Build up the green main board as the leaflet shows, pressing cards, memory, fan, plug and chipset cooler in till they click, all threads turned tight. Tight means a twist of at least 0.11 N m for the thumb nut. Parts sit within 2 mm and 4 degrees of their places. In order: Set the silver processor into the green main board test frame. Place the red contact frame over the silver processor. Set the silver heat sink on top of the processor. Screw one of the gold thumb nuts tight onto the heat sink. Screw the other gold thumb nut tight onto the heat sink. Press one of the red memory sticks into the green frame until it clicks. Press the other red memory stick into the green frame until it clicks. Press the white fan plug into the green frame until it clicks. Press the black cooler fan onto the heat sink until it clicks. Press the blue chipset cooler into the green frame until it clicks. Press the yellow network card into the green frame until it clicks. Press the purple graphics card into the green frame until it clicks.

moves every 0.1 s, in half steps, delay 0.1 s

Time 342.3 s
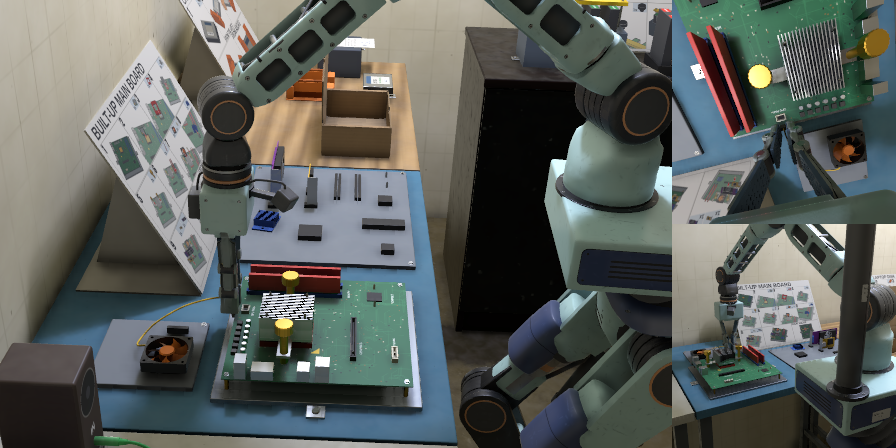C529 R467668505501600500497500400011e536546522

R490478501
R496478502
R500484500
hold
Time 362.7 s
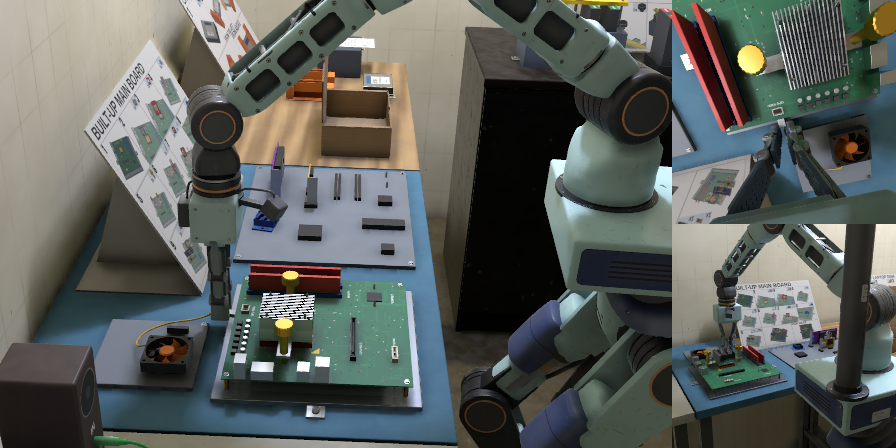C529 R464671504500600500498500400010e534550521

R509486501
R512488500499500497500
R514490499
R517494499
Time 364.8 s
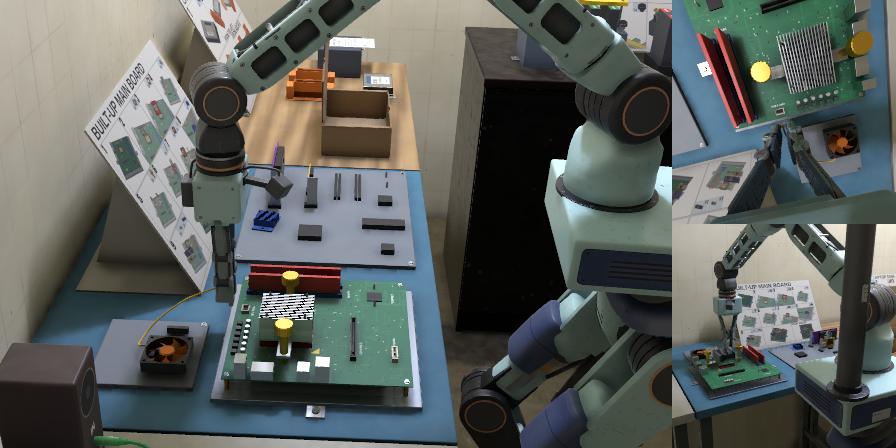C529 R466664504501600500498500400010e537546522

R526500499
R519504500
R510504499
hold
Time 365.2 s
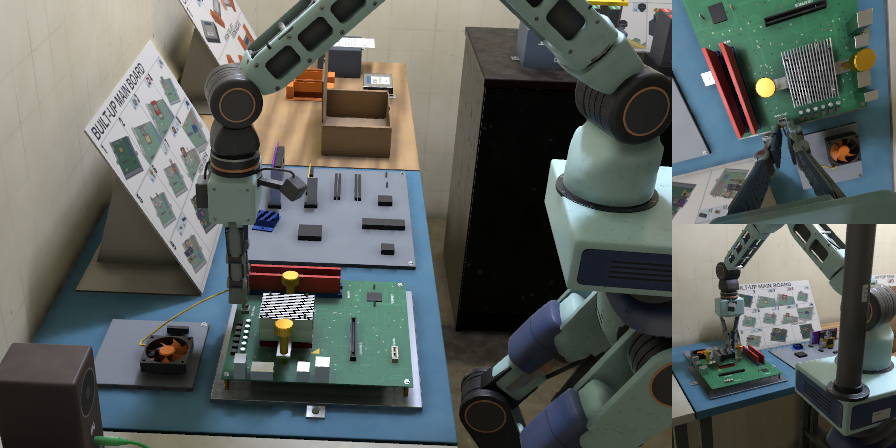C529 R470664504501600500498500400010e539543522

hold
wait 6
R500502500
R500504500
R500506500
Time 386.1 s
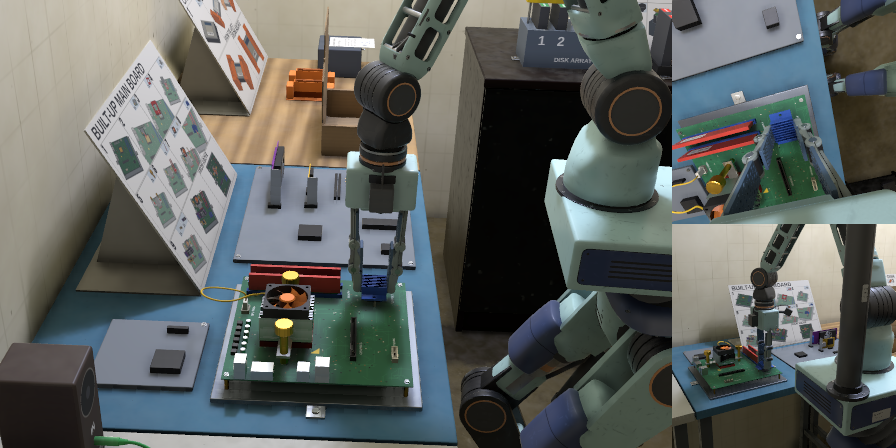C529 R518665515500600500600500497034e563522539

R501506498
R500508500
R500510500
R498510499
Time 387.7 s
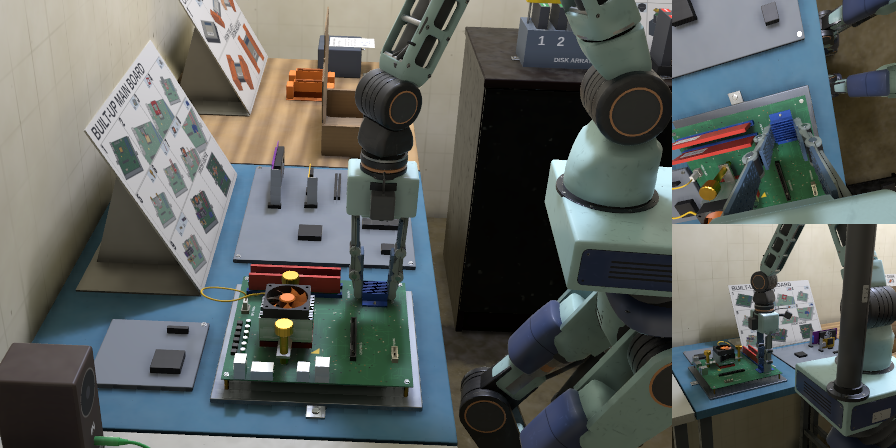C529 R519667515500600500600500498034e561523538

hold
R499500497
R499500497500500500511
hold
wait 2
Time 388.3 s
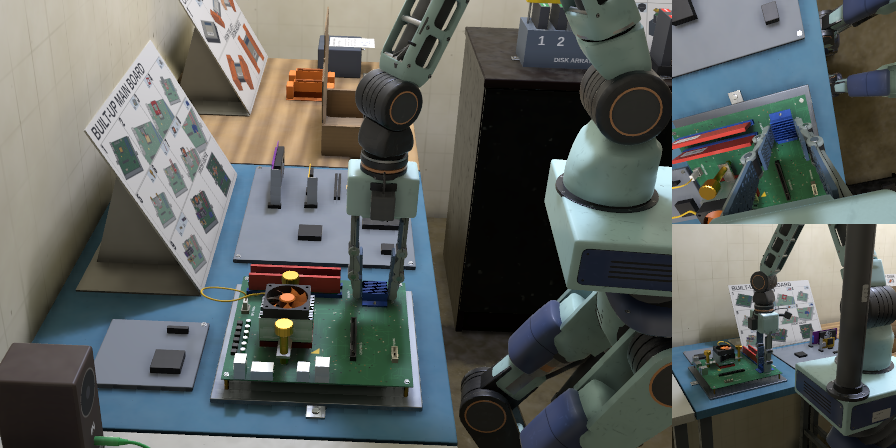C529 R519667514500600500600500498046e561523538

hold
hold
R499478502500500500478
R498456508
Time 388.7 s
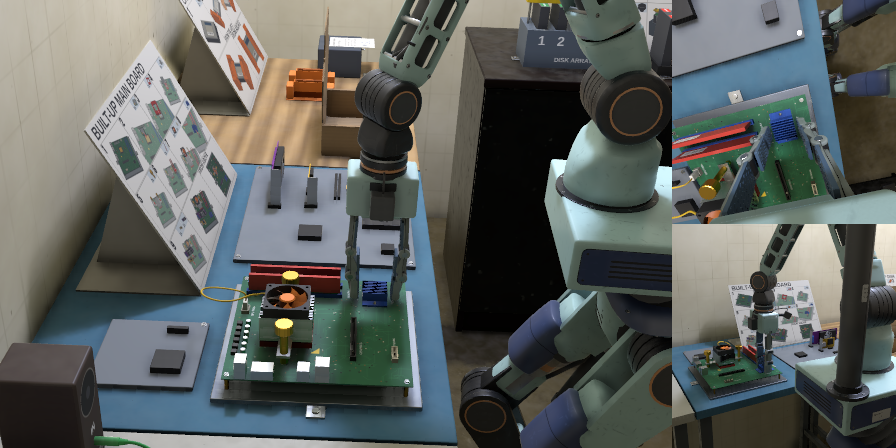C529 R518665514500600500600500498046e563523539

R492446533
R485446561
R478454584
R473466596
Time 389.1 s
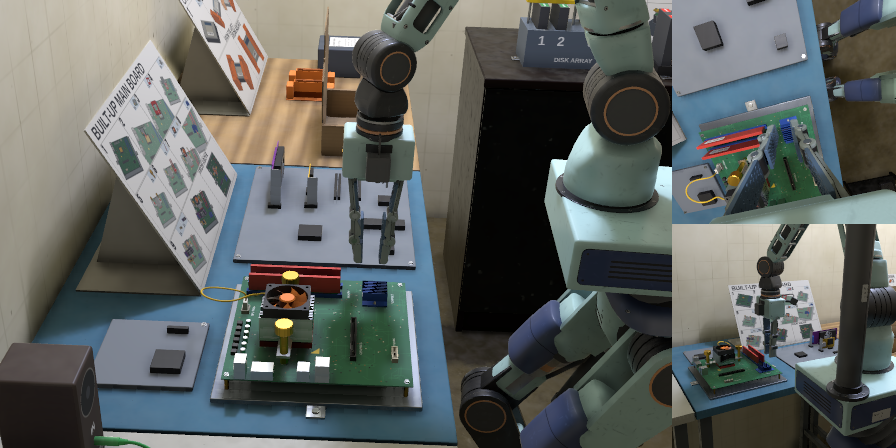C529 R516654526500600500600500498023e572518544

R471474604
R472480606
R472484606
R472488606
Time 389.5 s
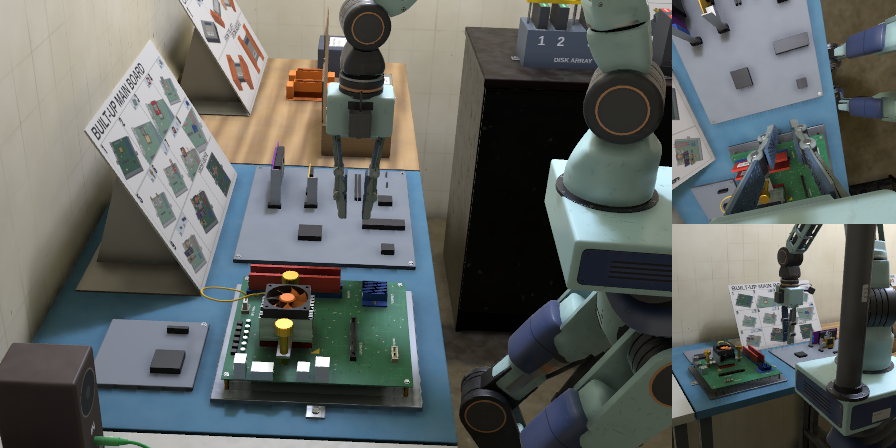C529 R509649549500600499600500498023e573518551

R472492606
R471494608
R472496606
R472498606
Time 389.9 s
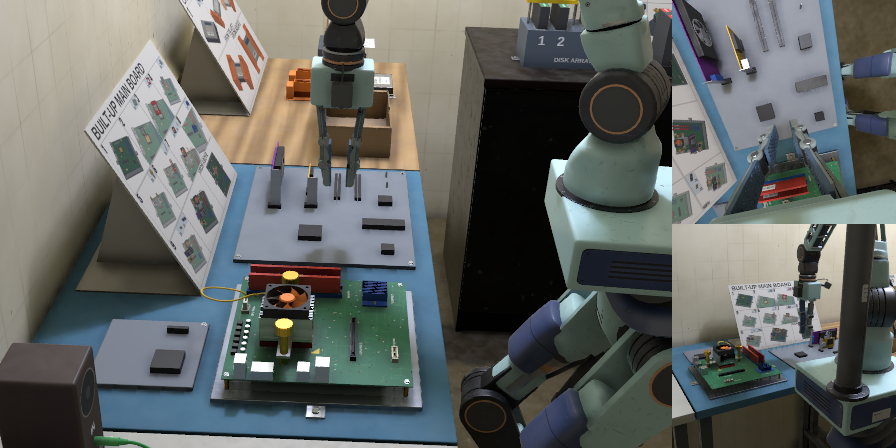C529 R504648569500600499600500498023e571520557

R472502606
R472506606502502501500
R471512608
R472518602
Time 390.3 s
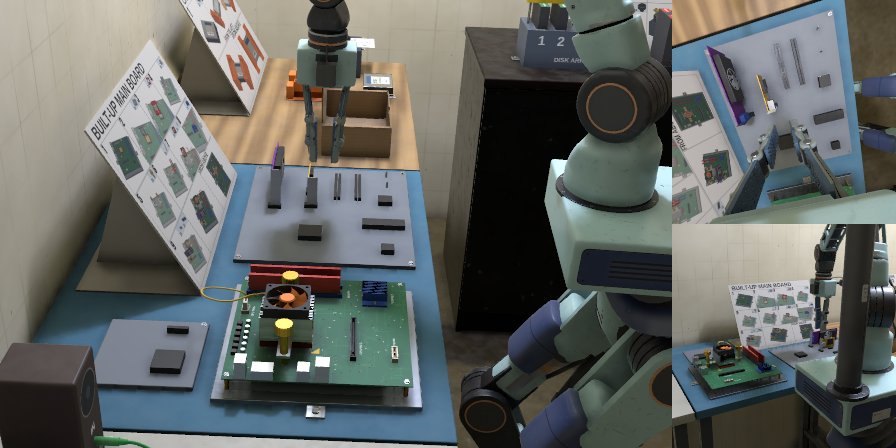C529 R498649592500600499600500497023e565525567

R475528585
R483534564
R490536536
R496530511
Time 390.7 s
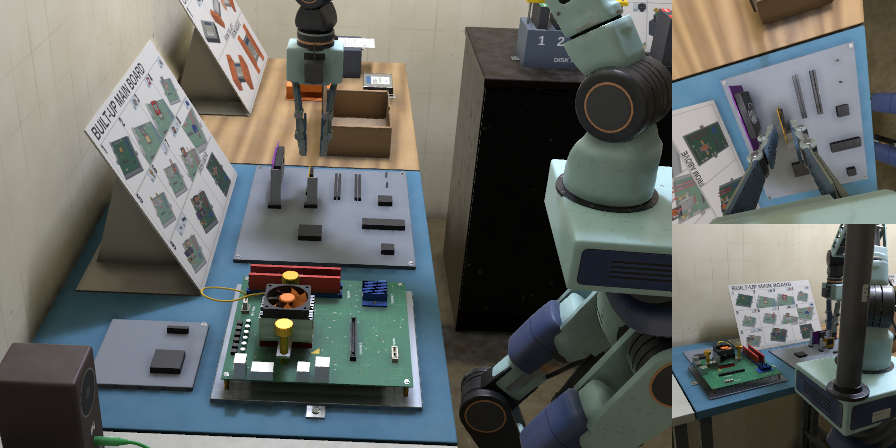C529 R493656609501600499600499497023e558535579

R498518499
hold
hold
hold
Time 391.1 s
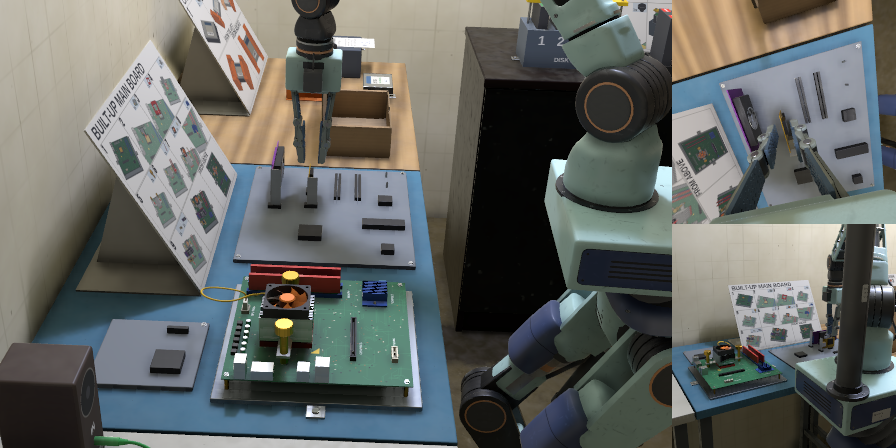C529 R493658609500600500600500497023e557536579

hold
R501512498
R499524497
R498534499
R499534502
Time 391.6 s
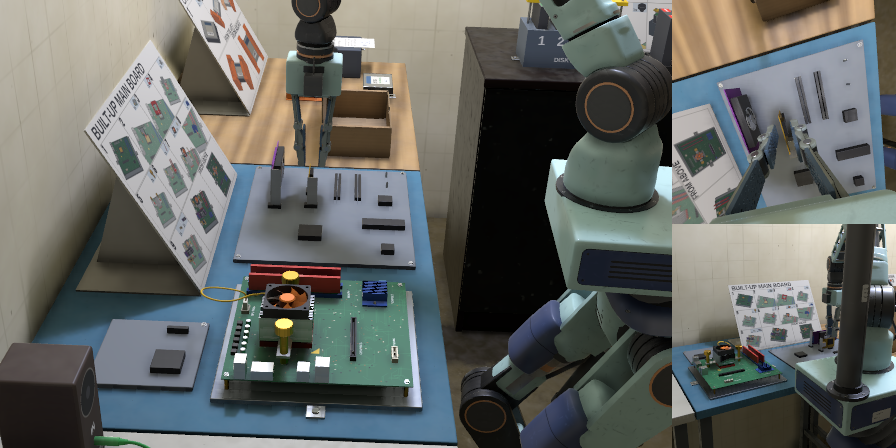C529 R493662609500600500600500498023e556537580

R502528501
R500520500
hold
R500502500
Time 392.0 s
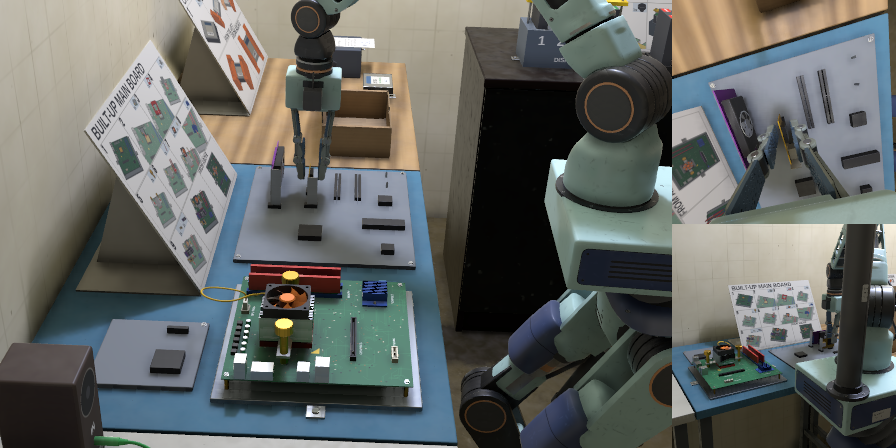C529 R493667609500600500600500497023e554539581

R500500500500500500476
hold
hold
hold
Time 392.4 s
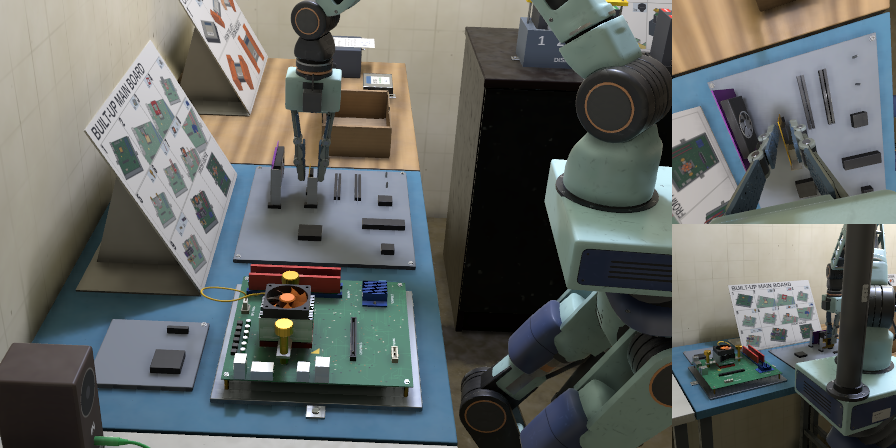C529 R493667609500600500600500497012e554539581

hold
hold
hold
hold
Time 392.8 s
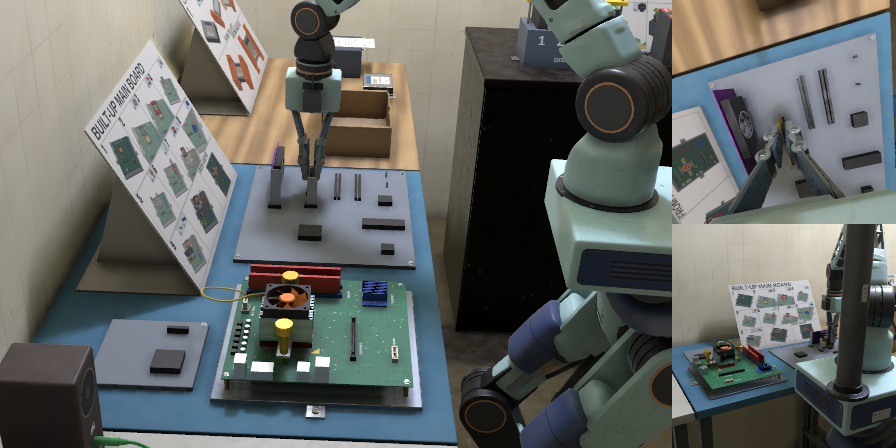C529 R493667609500600500600500497006e554539581

hold
hold
R500484500
R502468497
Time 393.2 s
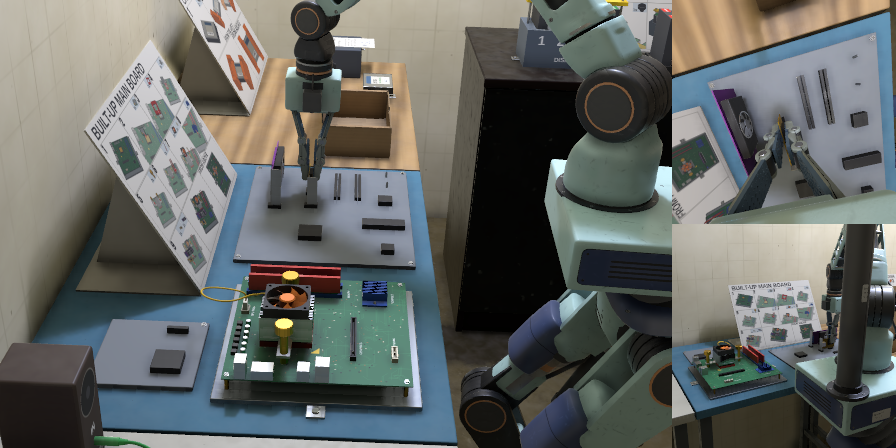C529 R493667609500600500600500497006e554539581

R506454474
R513450447
R519454421
R523462402
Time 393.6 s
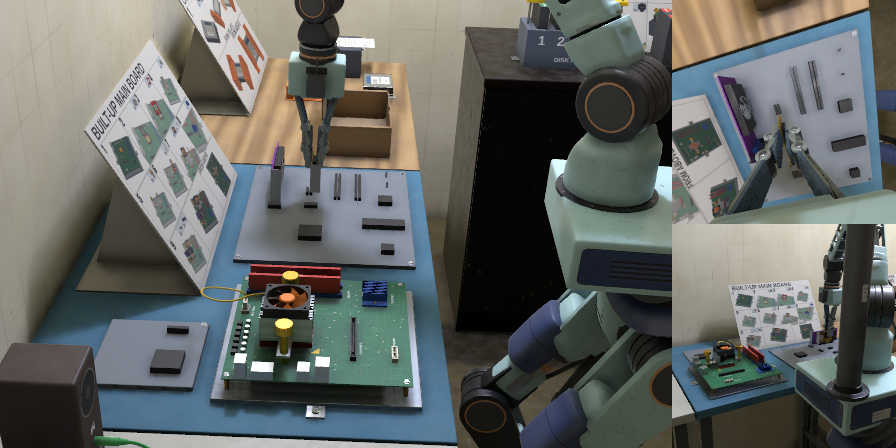C529 R495656599500600500600500497006e560531573

R526472394
R527478393
R527484393
R526486390
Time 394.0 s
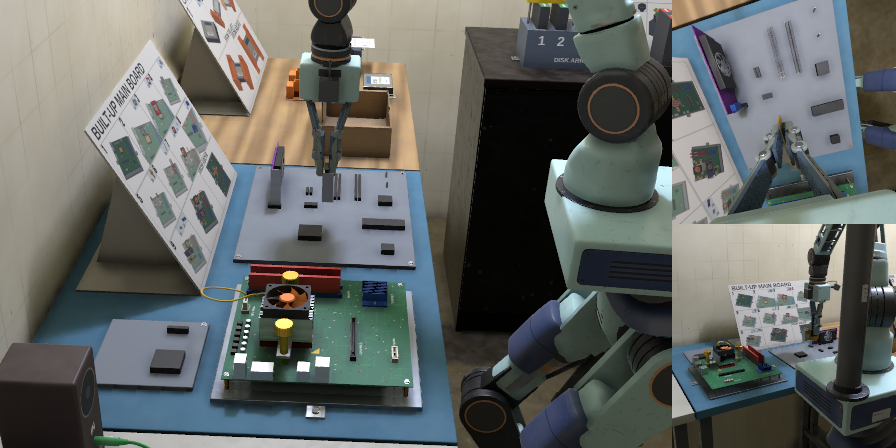C529 R501651576500600500600500497006e567523561

R525488391
R527488393
R527492393
R528494391
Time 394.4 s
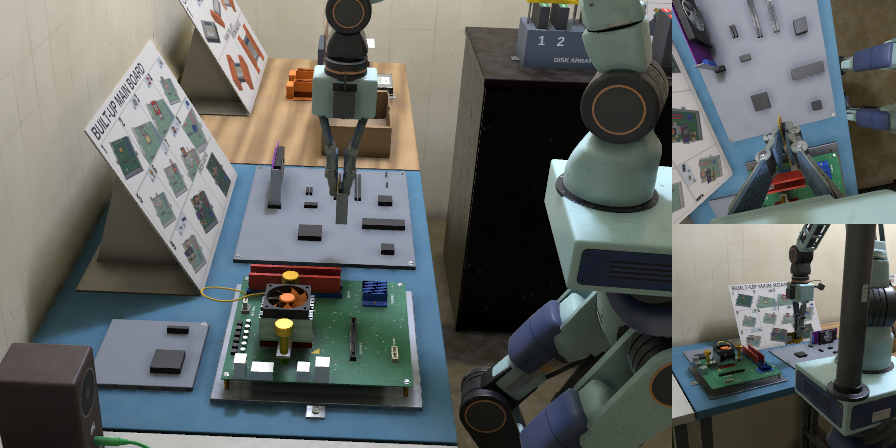C529 R507648552500600500600500497006e572519551

R528494391
R528496391
R525498391
R526500390
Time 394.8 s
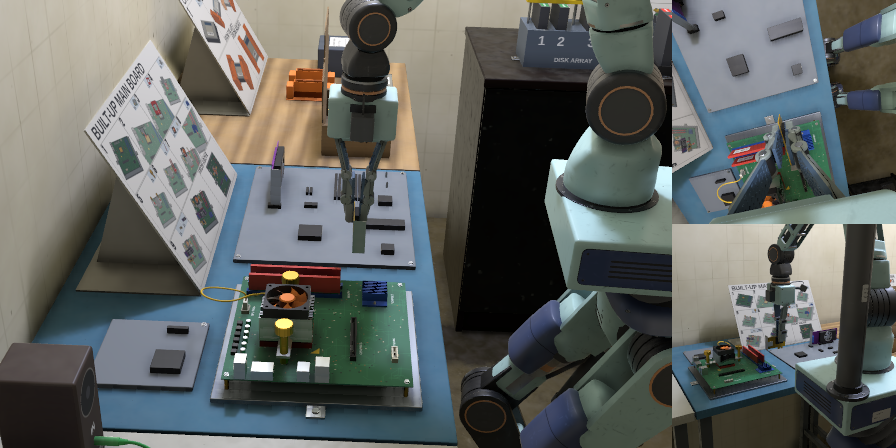C529 R512647531500600501600500497006e575517546

R528500391
R528502391
R527506393
R525508391
